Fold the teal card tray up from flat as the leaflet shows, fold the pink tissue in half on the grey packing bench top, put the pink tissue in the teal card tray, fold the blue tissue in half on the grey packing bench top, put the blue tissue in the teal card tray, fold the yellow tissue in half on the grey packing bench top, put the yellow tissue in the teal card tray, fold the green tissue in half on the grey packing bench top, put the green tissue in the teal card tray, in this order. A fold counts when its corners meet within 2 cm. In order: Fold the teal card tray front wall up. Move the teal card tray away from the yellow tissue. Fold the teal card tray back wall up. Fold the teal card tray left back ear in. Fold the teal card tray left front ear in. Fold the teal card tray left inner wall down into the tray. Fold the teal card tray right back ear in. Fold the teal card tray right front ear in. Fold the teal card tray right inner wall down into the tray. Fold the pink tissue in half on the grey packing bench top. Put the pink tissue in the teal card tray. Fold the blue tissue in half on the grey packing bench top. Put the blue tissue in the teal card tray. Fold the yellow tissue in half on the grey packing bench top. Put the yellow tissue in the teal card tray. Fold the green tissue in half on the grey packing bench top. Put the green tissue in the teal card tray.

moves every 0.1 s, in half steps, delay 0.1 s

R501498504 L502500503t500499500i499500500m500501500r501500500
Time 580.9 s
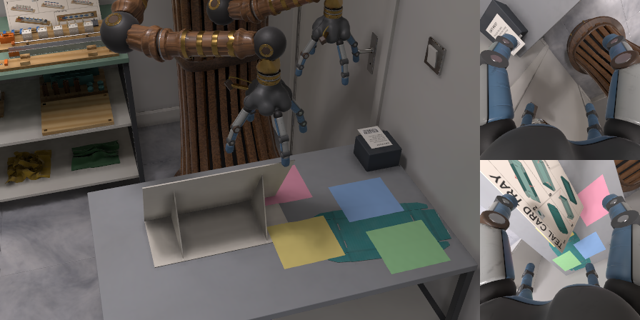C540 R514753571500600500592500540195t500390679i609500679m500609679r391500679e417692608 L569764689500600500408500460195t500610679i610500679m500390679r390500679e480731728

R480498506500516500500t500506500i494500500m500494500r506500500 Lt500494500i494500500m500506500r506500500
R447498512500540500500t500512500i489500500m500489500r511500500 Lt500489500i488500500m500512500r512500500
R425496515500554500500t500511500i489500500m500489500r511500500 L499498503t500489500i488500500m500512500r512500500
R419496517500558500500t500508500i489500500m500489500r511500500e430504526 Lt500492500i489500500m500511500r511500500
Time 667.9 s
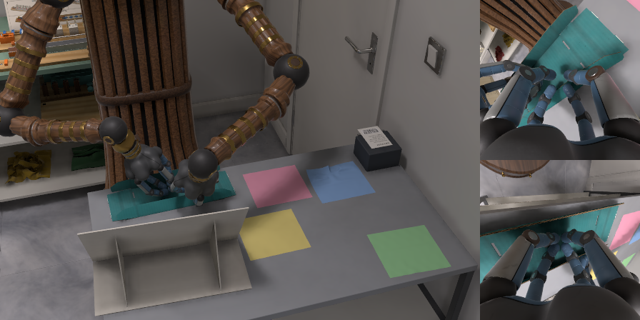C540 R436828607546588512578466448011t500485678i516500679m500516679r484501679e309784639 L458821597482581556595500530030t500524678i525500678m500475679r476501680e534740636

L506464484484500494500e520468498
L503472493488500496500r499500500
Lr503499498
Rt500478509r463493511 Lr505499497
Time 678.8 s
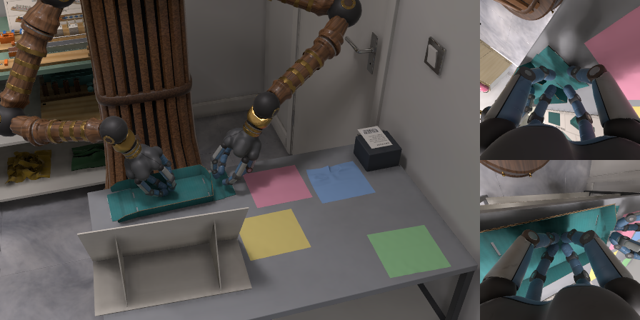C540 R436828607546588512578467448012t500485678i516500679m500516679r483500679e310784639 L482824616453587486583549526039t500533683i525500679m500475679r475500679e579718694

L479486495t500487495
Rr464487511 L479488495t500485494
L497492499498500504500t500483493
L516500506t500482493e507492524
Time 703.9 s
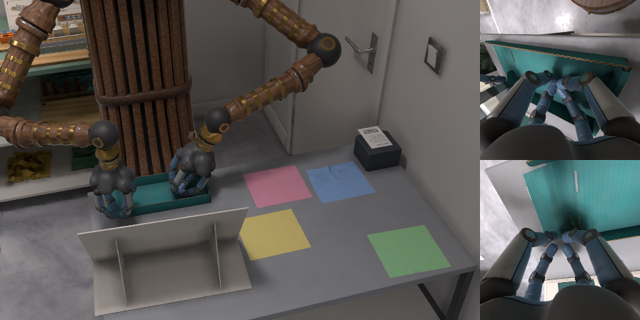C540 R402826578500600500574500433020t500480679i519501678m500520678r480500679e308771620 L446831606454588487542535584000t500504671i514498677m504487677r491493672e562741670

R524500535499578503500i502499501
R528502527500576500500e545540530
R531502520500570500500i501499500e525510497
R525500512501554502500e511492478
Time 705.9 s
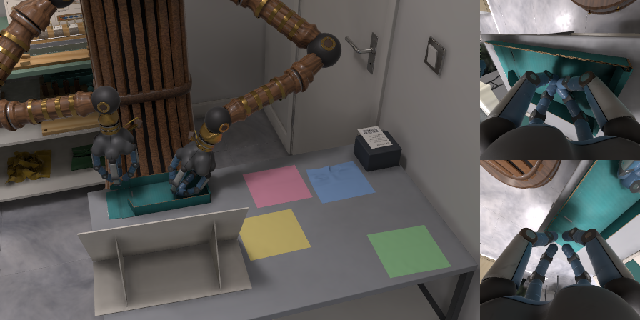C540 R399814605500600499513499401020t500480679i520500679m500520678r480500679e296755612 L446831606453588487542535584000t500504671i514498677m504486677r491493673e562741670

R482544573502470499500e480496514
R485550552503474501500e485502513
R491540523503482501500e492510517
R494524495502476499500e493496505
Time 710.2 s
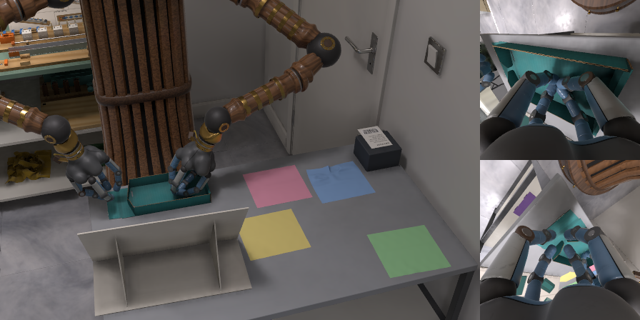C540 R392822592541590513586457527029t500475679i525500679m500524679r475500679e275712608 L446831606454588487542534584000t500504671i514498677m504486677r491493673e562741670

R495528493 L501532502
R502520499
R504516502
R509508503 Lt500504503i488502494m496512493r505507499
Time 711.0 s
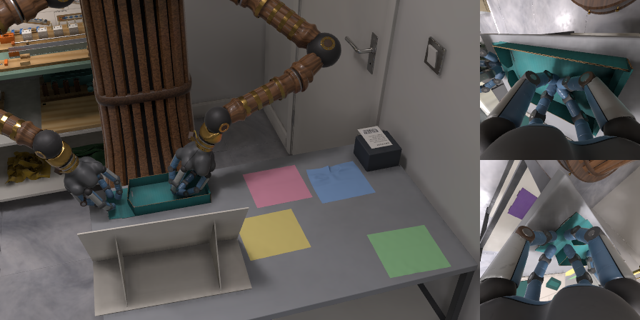C540 R393828591548587512584450521027t500477678i525500679m500524679r475500679e272722615 L446831606454588487542534584000t500504671i514498677m504486677r491493673e562741670

hold
Rt500496503
R508506504
R508504504t500495503e505502494
R513500505t500495502
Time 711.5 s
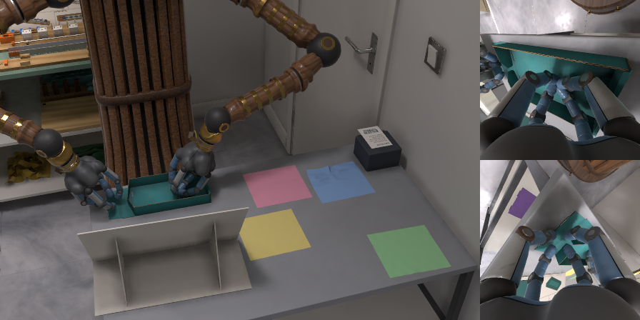C540 R394827591548587512584451522028t500477678i525500679m500524679r475500679e272722615 L446831606454588487542534584000t500504671i514498677m504486677r491493673e562741670

R516494506t500495502
R515492507
R512490506
R513488505t500503499
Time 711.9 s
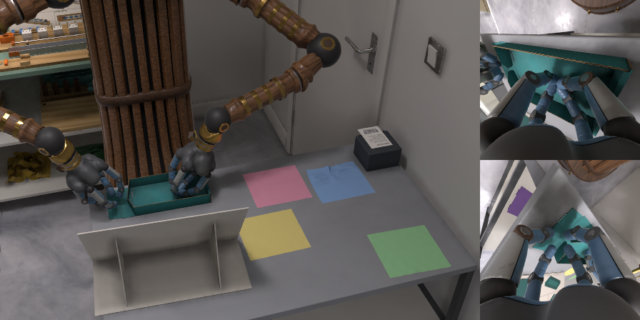C540 R395826592547587512584451522036t500469681i525500679m500524679r475500679e273720613 L446831606454588487542534584000t500504671i514498677m504486677r491493673e562741670

R513486505t500506498
R516486506t500510497
R519486506t500512496
R522486507t500514494 Lt500504503i488502494m496512493r505507499
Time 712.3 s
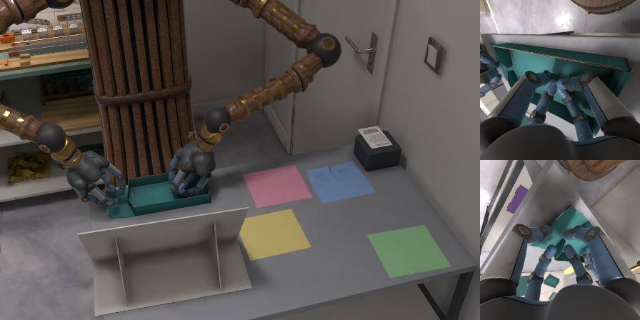C540 R396823592547587512585451521040t500465683i525500679m500524679r475500679e273719613 L446831606454588487542534584000t500504671i514498677m504486677r491493673e562741670

R517488508t500517493
R499494503t500518492
R482506498t500517493 Lt500503503i487502493m496513493r506507498
R472524495t500505498
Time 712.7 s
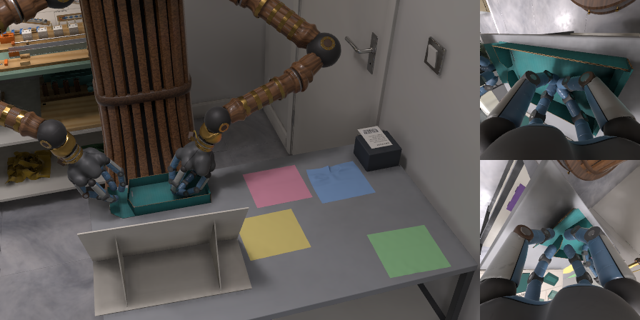C540 R397820592547588512585452522033t500472680i525500679m500524679r475500679e272718612 L446831606454588487542534584000t500504671i514498677m504486677r491493673e562741670

R474534494t500495503
R488534496t500492504
R500526500
R509512503t500497501e510504490 Lt500504503i488502494m496512493r505507499
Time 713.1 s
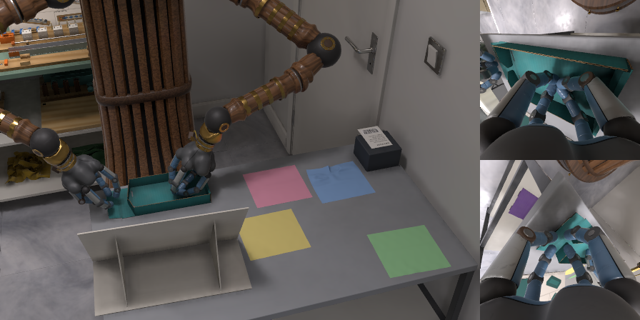C540 R392827591549586513584450521027t500478678i525500679m500525679r475500679e271721616 L446831606454588487542535584000t500504671i514498677m504486677r491493673e562741670

R516502506
R521500505t500495502 Lr504507499
R519500506
R516502506t500497502 Lr505507499
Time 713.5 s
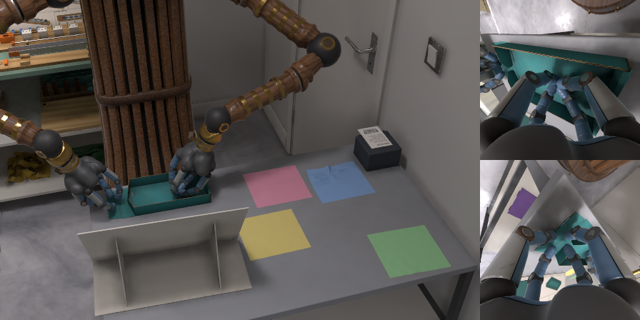C540 R394827591548587512584450521029t500476678i525500679m500525679r475500679e272721615 L446831606454588487542535584000t500504671i514498677m504486677r491493673e562740670

R513500505 Li487502493m496513492r505507498
R513492505
R516486506
R516484506 Lt500502502i486502492m496514491r507507497
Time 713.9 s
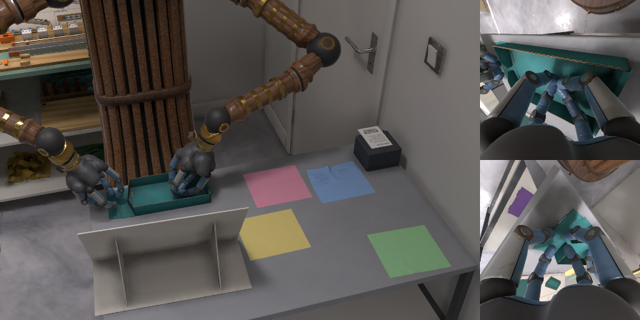C540 R395826592547587512585451522034t500471680i525500679m500525679r475500679e273721614 L446831606454588487542534584000t500504671i514498677m504487677r491493672e562740670

R516482506t500507498 Li485502492m496515491r508507497
R519484506t500510497
R522486507t500512496 Li484502491m496516490r509507496
R526488509t500515494
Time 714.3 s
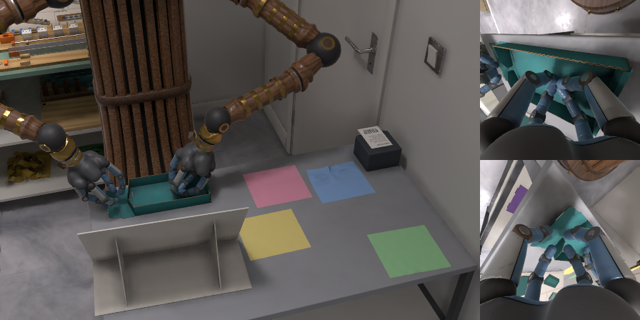C540 R396823592547587512585451521039t500466683i525500679m500525679r475500679e273719613 L446831606454588487542534584000t500504671i514498677m504487677r491493672e562740670

R531490510t500517493 Lt500501502
R537496511t500518493
R541502513t500517493
R538508513t500509496 Lm496515491r508507497
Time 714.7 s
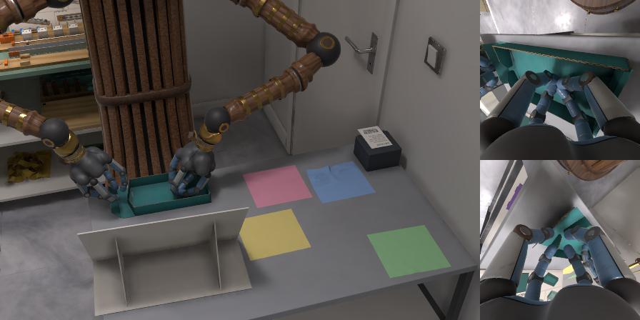C540 R399820593546588512585452522028t500477678i525500679m500525679r475500679e274718611 L446831606454588487542534584000t500504671i514498677m504487677r491493672e562740670

R528502510t500501500 Lt500502502i485502492
R525498507t500498501 Lt500503503i486502493m496514492r507507498
R522498507t500496502
R515498504t500495502 Li487502493m496513493r506507498
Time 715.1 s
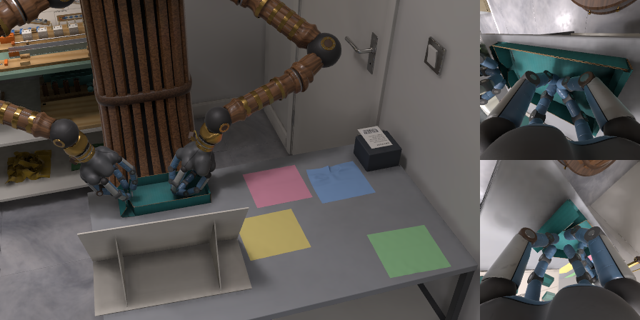C540 R405821594548587512584451522021t500484675i525500679m500525679r475500679e278722608 L446831606453588487542535584000t500504671i514498677m504487677r492493673e562741670

R503494501t500495502 Lt500504503i488502494m496512493r505507499
R475482493t500495502e483474507 Lt500505503i489502494r504507499
R453478488t500496502e469462519 Lt500505504i490502495m496511494r503507500
R445498487
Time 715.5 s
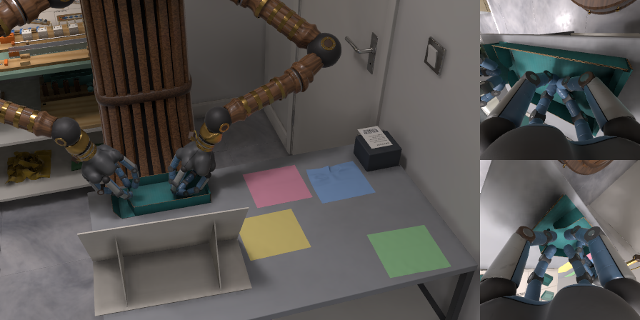C540 R406819594548587512584450521027t500478678i525500679m500525679r475500679e277721608 L446831606453588487542535584000t500504671i514498677m504486677r492493673e562741670

R453516488 Lt500504503i488502494m496512493r504507499
R473514492
Li489502494
Li488502494
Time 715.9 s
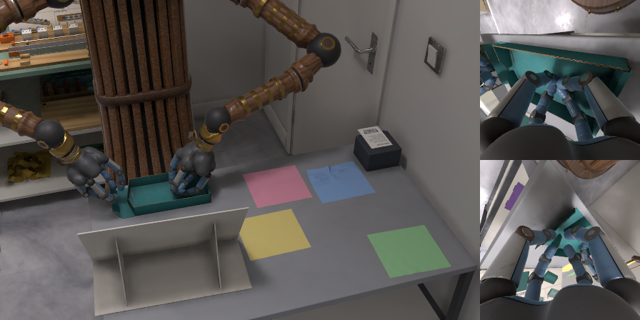C540 R396819592549586512584450521029t500476679i525500679m500525679r475500679e272718614 L446831606454588487542535584000t500504671i514498677m504486677r492493673e562741670

Lt500503503i487502493m496513492r506507498
R501506502 Li486502493m496514492
R498524501
R501538502
